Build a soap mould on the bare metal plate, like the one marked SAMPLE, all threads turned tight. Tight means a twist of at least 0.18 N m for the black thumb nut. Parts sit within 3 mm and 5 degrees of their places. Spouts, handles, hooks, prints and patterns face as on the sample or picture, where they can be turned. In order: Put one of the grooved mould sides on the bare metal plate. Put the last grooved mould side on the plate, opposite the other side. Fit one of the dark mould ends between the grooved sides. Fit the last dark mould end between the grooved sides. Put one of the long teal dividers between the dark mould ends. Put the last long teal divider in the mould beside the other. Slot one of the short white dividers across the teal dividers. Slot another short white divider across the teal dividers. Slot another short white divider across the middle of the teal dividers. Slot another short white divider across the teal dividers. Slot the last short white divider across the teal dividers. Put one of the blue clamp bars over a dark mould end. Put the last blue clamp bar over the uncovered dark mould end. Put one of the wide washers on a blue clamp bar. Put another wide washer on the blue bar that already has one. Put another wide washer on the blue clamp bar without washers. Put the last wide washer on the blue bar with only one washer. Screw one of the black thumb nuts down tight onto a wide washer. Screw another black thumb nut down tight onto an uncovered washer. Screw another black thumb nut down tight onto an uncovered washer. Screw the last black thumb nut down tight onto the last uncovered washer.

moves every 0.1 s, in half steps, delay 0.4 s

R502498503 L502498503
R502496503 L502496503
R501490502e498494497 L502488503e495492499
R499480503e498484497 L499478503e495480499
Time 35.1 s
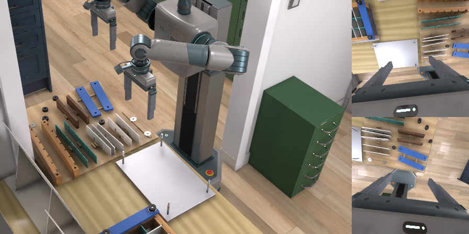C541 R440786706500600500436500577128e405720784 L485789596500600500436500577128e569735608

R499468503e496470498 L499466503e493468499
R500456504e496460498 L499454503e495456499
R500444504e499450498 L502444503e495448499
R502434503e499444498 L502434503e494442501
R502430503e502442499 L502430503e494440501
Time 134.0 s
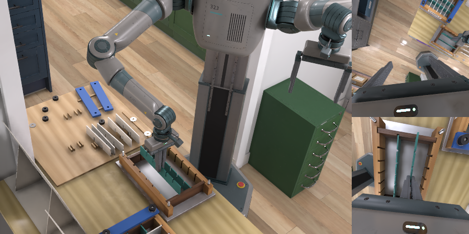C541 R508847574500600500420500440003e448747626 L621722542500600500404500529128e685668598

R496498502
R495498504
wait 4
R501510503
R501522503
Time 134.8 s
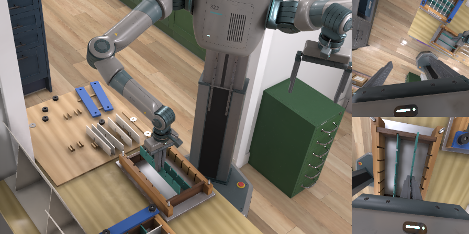C541 R507847574500600500420500440003e448747626 L621722542500600500404500529128e685668598

R501534503
R499540502
R499540502
R498538503
R499528502
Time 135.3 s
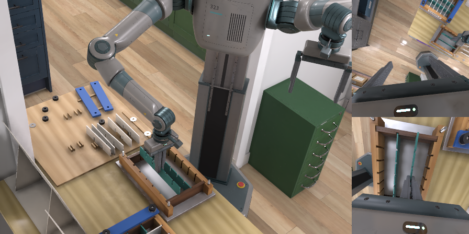C541 R507849575500600500420500440003e448748626 L621722542500600500404500529128e685668598

R501520503
R501512503
hold
hold
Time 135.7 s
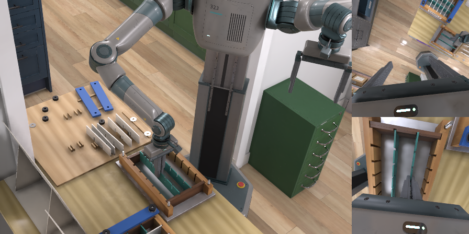C541 R507856575500600500420500440003e450752626 L621722542500600500404500529128e685668598

hold
hold
R499500502501500498512
hold
hold
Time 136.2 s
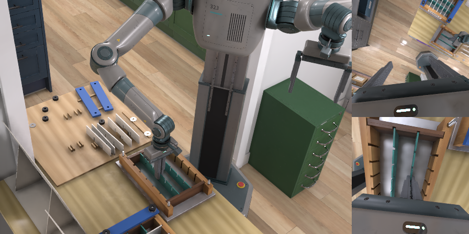C541 R507858575499600500420500440003e450754626 L621722542500600500404500529128e685668598

hold
R498494503
R498478503e498484496
R497456505e490470497
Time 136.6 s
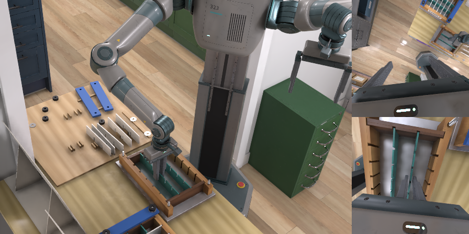C541 R507858574500600501420500440015e450754626 L621722542500600500404500529128e685668598

R487426515e471450506
R470406533500500500503
R438412564500498500500
R407432594500496500500
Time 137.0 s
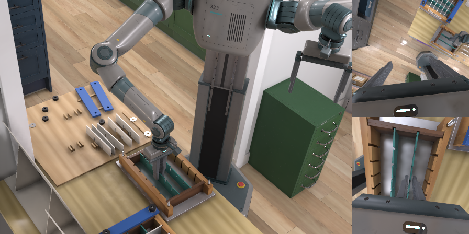C541 R507857575500600501420501440015e450754626 L621722542500600500404500529128e685668598

R384460618500494500500
R374476628500492500500e390466628
R373488635500492500500e397470640
R373494635502492501500e408472645
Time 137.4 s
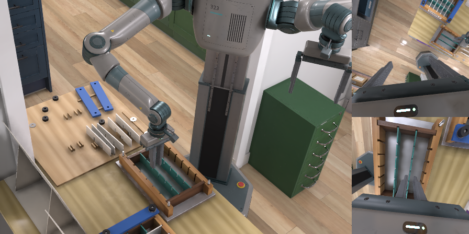C541 R502844580500600500420500440018e443745629 L621722542500600500404500529128e685668598

R374502633503492499500e417476653
R375510631503492499500
R379520627502492501500
R389530618500492500500
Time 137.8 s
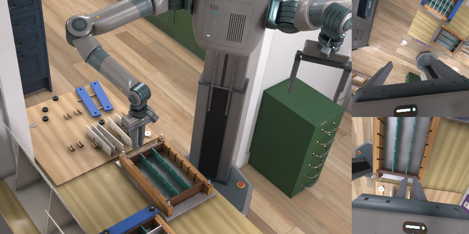C541 R482840600500600499423500436018e425739649 L621722542500600500404500529128e685668598

R416540590
R446546559
R474536529
hold
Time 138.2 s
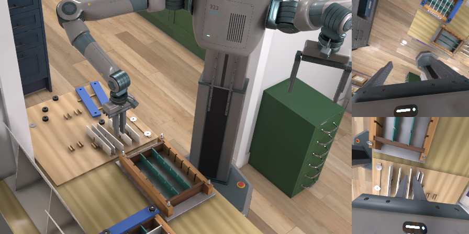C541 R462842620500600500426500433018e413736674 L621722542500600500404500529128e685668598

R498506503
hold
hold
hold
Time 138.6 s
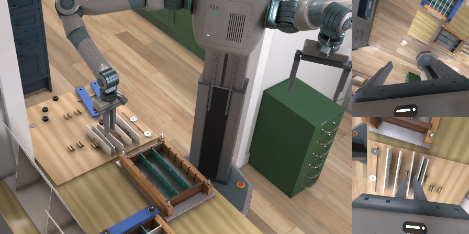C541 R453848629501600500427500432018e409737688 L621721542500600500404500529128e684668598

hold
hold
R504498500
hold
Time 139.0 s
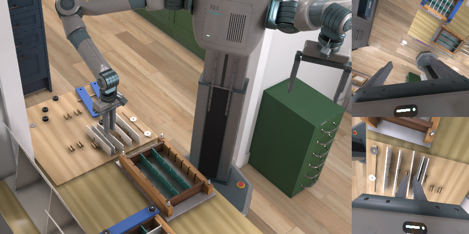C541 R453849630500600500427500432018e409737688 L621722542500600500404500529128e684668598

R504498500
hold
hold
hold
R502512501
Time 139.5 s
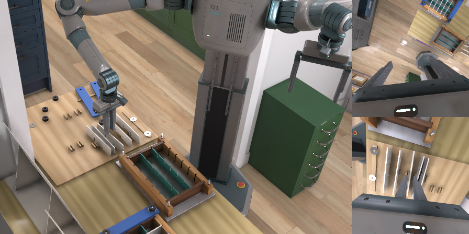C541 R453849629500600500427500432018e410737688 L621722542500600500404500529128e684668598

R502526501
R501540503e509514473
R501548503e508516474
R501544503e508518477
R501534503
